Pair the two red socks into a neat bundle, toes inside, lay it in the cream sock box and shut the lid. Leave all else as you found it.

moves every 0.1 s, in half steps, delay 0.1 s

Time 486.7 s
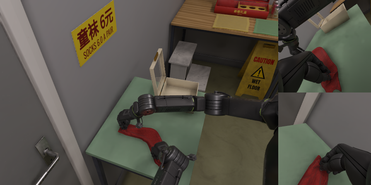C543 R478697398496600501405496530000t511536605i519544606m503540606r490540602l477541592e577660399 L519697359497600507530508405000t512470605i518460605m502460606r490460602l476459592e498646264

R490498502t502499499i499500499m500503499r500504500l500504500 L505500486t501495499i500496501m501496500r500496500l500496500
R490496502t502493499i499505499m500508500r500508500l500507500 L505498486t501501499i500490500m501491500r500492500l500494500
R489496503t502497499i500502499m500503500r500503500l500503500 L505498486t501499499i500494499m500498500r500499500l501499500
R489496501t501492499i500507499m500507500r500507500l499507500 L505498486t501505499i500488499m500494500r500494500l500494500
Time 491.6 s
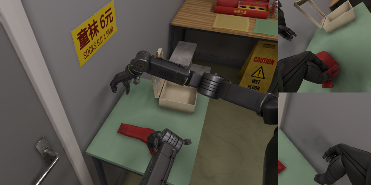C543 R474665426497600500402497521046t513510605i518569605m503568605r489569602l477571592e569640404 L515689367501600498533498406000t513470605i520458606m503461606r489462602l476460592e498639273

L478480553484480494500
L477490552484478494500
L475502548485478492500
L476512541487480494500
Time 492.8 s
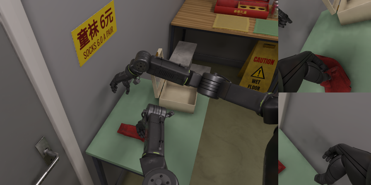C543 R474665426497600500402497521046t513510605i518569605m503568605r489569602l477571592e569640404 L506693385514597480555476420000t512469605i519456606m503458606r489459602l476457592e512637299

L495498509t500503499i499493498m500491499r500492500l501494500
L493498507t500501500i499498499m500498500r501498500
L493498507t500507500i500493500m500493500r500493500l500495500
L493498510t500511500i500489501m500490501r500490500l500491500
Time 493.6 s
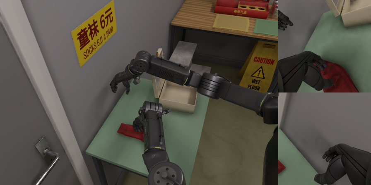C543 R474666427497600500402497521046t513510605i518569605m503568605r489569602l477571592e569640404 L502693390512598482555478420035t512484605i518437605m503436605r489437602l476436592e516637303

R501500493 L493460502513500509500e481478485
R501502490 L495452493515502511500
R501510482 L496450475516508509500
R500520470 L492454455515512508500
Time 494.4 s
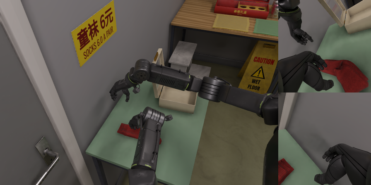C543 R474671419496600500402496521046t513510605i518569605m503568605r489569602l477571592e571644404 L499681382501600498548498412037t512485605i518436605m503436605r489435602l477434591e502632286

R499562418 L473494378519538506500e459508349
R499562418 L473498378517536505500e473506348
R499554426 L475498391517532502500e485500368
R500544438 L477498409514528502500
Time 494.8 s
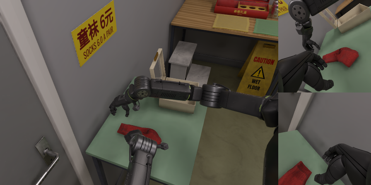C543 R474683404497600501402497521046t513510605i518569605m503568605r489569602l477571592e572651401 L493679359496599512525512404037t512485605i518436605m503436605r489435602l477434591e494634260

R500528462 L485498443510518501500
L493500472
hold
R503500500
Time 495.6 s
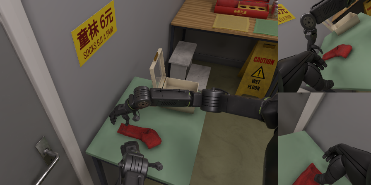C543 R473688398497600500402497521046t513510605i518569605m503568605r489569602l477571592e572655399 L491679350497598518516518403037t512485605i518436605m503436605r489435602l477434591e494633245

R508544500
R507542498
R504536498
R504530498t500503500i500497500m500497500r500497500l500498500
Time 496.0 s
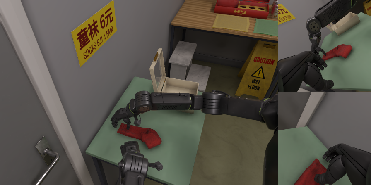C543 R474696398497600500402497521046t513510605i518569605m503568605r489569602l477571592e574658398 L491679350497598518516518403037t512485605i518436605m503436605r489435602l477434591e494633245

R507520498t500506500i500495500m500495500r500495500l500496500
R510510498i500495500r500495500l500496500
R510506498i500495500m500495500r500495500l500496500
R510506498t500504500i500495500m500495500r500495500l500496500
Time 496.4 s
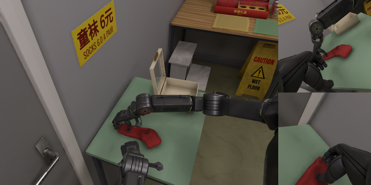C543 R475698398497600500402497521037t512514605i518564605m503564605r489564602l477567592e574660397 L491679350497598518516518403037t512485605i518436605m503436605r489435602l477434591e494633245

R510506498t500504500i500495500m500495500r500495500l500496500
R510506498501500501500t500504500i500495500m500495500r500494500l500496500
R511506499t500504500i500495500m500495500r500494500l500496500
R513506498t500504500i500495500m500495500r500494500l500495500
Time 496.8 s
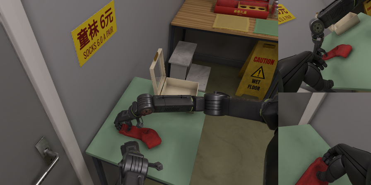C543 R477698397497600501402496521026t512519604i518558605m503557605r489557602l477561592e576660398 L491679350497598518516518403037t512485605i518436605m503436605r489435602l477434591e494633245

R513506498t500503500i500495500m500495500r500494500l500495500
R513506498t500503500i500495500m500495500r500494500l500495500
R510506498t500502501i500495500m500495500r500494500l500494500
R510506498t500502501i500494500m500495500r500494500l500494500
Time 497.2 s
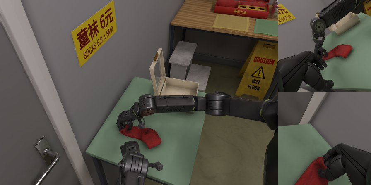C543 R478699397496600501402496521014t513525604i518551605m503551605r489550603l476555592e577661399 L491679350497598518516518403037t512485605i518436605m503436605r489435602l477434591e494633245

R511506497t500501501i500494500m500495500r500494500l501494500
R513506498t500502501i500494500m500495500r500494499l501494500
Rt500502501i500493500m500494500r500494499l500494500
R508502500t500503500i500492498m500494499r500495500l500494500
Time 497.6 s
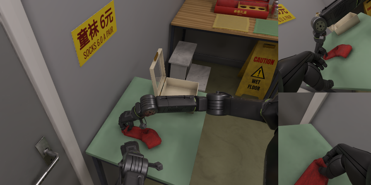C543 R480698397496600501402496521004t512530604i518546606m503546606r489542602l477548592e579661399 L491679350497598518516518403037t512485605i518436605m503436605r489435602l477434591e494633245

R513486498500500497500t500504500m500493499l500494500
R520466493500500494500t500503500i499496499m501495499l500495499
R524448492500500494500t501507498i499495498m501497498
R524442492498500496500t502513496i499492497m501496498
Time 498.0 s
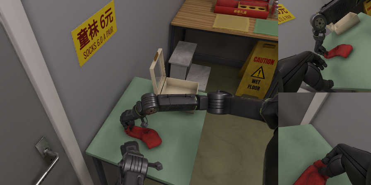C543 R482695396498600501402498521001t512528605i518541605m503541606r489538603l477540592e580661401 L491679350497598518516518403037t512485605i518436605m503436605r489435602l477434591e494633245

R518458495t502516494i499491496m500495497
Rt502516495
hold
R501498499m501496498
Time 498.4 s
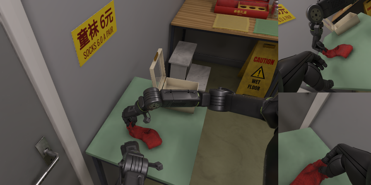C543 R485689395499600500402499521000t512530605i518542605m502541605r489538602l476540591e581659403 L491679350497598518516518403037t512485605i518436605m503436605r489435602l477434591e494633245

hold
R504496498
R514484494501506501500
R526470489502512504500e518494513
R544462478503520508500e532484527
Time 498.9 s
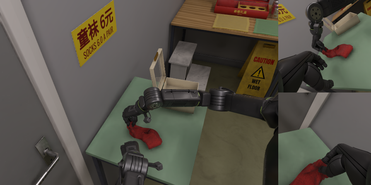C543 R486688395499600500403499523000t512530605i518542605m503541606r489538602l476540591e581658403 L491679350497598518516518403037t512485605i518436605m503436605r489435602l477434591e494633245

R559462470503524511500e541474535
R566474463503528511500e543472536
R566488457503530511500e535474529
R559508456505530510500e521480519
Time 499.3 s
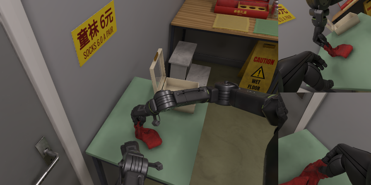C543 R495682390492600503408492537000t512530605i518542605m503541606r489538602l476540591e588655408 L491679350497598518516518403037t512485605i518436605m503436605r489435602l477434591e494633245

R552522458506530511500e508462521
R542534460506528511500e490440523
R535540464505524510500e469414523
R527536470503518506500e460416515
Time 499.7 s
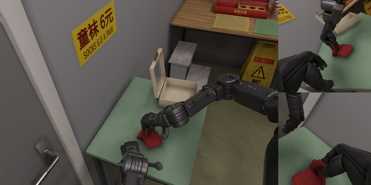C543 R504686383486599509417484553000t512530605i518542605m503541606r489538602l476540591e591649413 L491679350497598518516518403037t512485605i518436605m503436605r489435602l477434591e494633245

R522528479502512504500e459424506
R518518484t502511497i499494498m500499499r500503500l500503501e467444500
R515510489500504500500t501506498i500500499m500502499r500506500l500505501e479462500
R512504490t501497499i500510500m500510499r500513500l500513501e483472498
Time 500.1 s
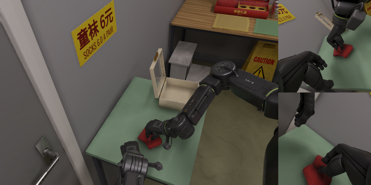C543 R507691379484598511421480558000t512530605i518543606m503542606r489540602l476541592e584635415 L491679350497598518516518403037t512485605i518436605m503436605r489435602l477434591e494633245

R511500488t501502499i500506500m501504499r500506500l500505500e486478498
R509500487t501497500i499509498m501507500r500508500l500507500e486476498
R511500488t500498500i500504499m500503500r500503500l501504499e486474498
R511500488t500492500i500507500m500508500r500508500l501507500e484474497
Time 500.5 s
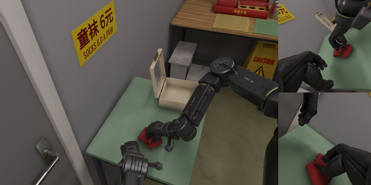C543 R509691378484598511421481559008t513529604i518550605m504550605r489550602l476550592e582631414 L491679350497598518516518403037t512485605i518436605m503436605r489435602l477434591e494633245

R512500487t500488500i500511501m500511500r500512500l499512500e483474495
R515500481t500488500i500511500m500511500r500512500l500512500e477466493
R517498478500498500500i500507500e475464488
R520492478500496497500i500503500e483466492
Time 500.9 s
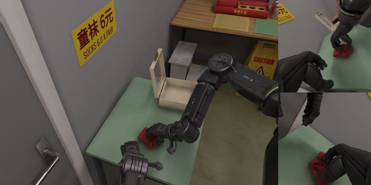C543 R510692376484598511421481559029t513519604i518560605m504560605r489561602l476562592e579626414 L491679350497598518516518403037t512485605i518436605m503436605r489435602l477434591e494634245

R519482479498490496500l500502500e497468500
R516474485495484493500t500495500i500504500m500504500r500504500l500505500e513474509
R508466494494478492500t500497500i500503500m500503500r500502500l500503500e526470513 Le500500503
R500468503494470489500t500493500i500507500m500507500r500506500l501504500
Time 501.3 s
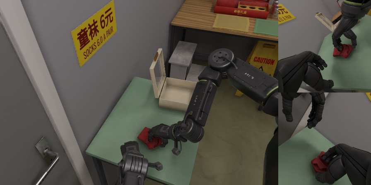C543 R514689372486599509417484553039t513513604i518565605m503565605r489566602l477568592e578620413 L491679350497598518516518403037t512485605i518436605m503436605r489435602l477434591e494633245

R495470509494464489500t500498500i500502500m500502500r500502500l500502500
R491476513497458492500t500493500i500507500m500507500r500507500l500507500
R490484517497456494500t500498500i500502500m500502500r500502500l500503500
R491492519498454496500t500493500i500507500m500507500r500507500l500504499
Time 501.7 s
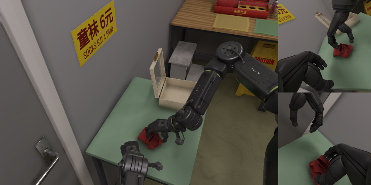C543 R513684373491600504406491534051t512508604i518571605m503571605r489572603l477574592e585615416 L491679350497598518516518403037t512485605i518436605m503436605r489435602l477434591e494633245

R491496519498454496500t500498500i500502500m500502500r500502500l500501500e530480508
R490496520498452496500t500493500i500506500m500506500r500507500l500506498
R488498519500452494500t500498500i500502500m500502500r500502500l500502500e514482502
R490498517501452496500t500493500i500506500m500507500r500506500l500505498e511494502
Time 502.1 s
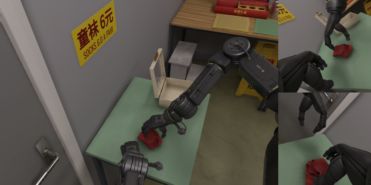C543 R511683377494600500400494505062t512502604i518577605m503576605r489577603l477578591e591611418 L491679350497598518516518403037t512485605i518436605m503436605r489435602l477434591e494633245

R490498517501454496500t500498500i500502500m500502500r500502500l500502499e509496502
R490498517501454496500t500493500i500507500m500507500r500507499l500506497e504496501
R490496517501454496500t500498500i500503500m500502500r500503499l500502499e496502499
R489496515501458499500t500493499i500506499m500507500r500507500l500505497e497506500
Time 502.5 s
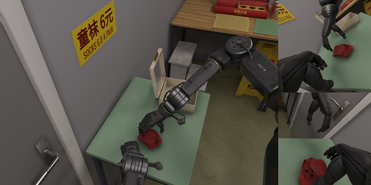C543 R509684380497600500403497477074t512496604i518583606m503582605r489583602l477583588e593610419 L491679350497598518516518403037t512485605i518436605m503436605r489435602l477434591e494633245

R492496512501466499500t500494499i500506499m500507500r500506500l500505497e493508499
R496498507500478500500r500505500l500504498e491502498
Re496500499
hold
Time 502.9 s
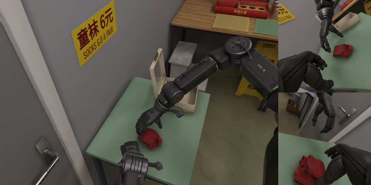C543 R507683383498600499408498460081t512490603i518589604m503589605r489589602l477588586e592611419 L491679350497598518516518403037t512485605i518436605m503436605r489435602l477434591e494633245

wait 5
R503500497
hold
hold
hold
R500512500500492500500
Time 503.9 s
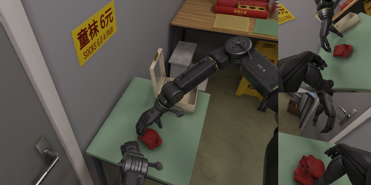C543 R507683383498600499409498459081t512490603i518588605m503590605r489590602l477588586e592610419 L491679350497598518516518403037t512485605i518436605m503436605r489435602l477434591e494633245

R499528504500486500500
R497546506500480500500
R498554509500480500500
R497554506500484500500
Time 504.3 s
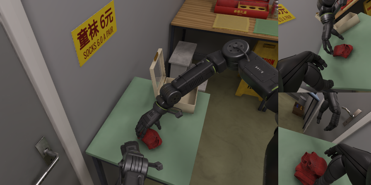C543 R507688383498600499412498452081t512490603i518588605m503590605r489590602l477588586e591614419 L491679350497598518516518403037t512485605i518436605m503436605r489435602l477434591e494633245

R500550503500488500500
R501542501
R501532499t500502501i500497501m500497500r500497500l500498501
R503518497t500508501i500492500m500491500r500491500l500494503
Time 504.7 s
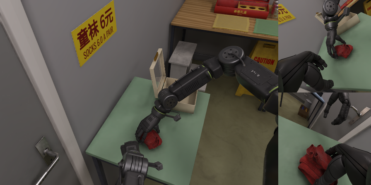C543 R506698385499600499417498445081t512490603i518587605m503590605r489589602l477587586e589621418 L491679350497598518516518403037t512485605i518436605m503436605r489435602l477434591e494633245

Rt500512501i500489500m500488500r500488500l500492504
Rt500511500i500490499m500488500r500488500
R504500496i500490499m500488500r500488500l500493503
Rt501505499i500487500m500488500r500488500l500491502
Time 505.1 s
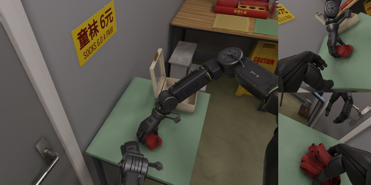C543 R507699384499600499417498445064t512499606i518575605m503576605r489576602l477579590e589622418 L491679350497598518516518403037t512485605i518436605m503436605r489435602l477434591e494633245

R503500494t501508499i500488500m500488500r500488500l500489501
R503500494t501513500i500495500m500490500r500495500l500488500
Rt501513500i500496500m500495500r500495500l500496500
R504500496t501513500m500497500l500496500
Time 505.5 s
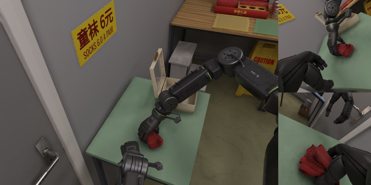C543 R507699384499600499417499445045t512505604i518563605m503563605r489564602l477565592e589622418 L491679350497598518516518403037t512485605i518436605m503436605r489435602l477434591e494633245

R503500494t501503500i500499500m500499500r500494500l500494500
R503500494t501507500i500496500m500496500r500493500l500492500
R503500494t501511499i500493499m500495499r500494500l500493500e496494499
Rt502513499i500493499m500495499r500496500
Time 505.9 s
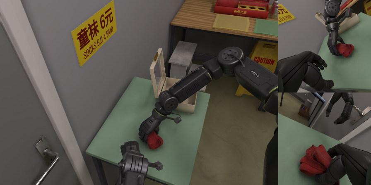C543 R507699384499600499417499445035t512511604i518559605m503560605r489557602l476559592e589621418 L491679350497598518516518403037t512485605i518436605m503436605r489435602l477434591e494633245

R503496494t501512498i500493499m500495499r500496500l501496500
R501476496m500495500r500495500l501495500
R501452499t500502500r500495500l500495500
R500434500t500499501r500495500l500495500
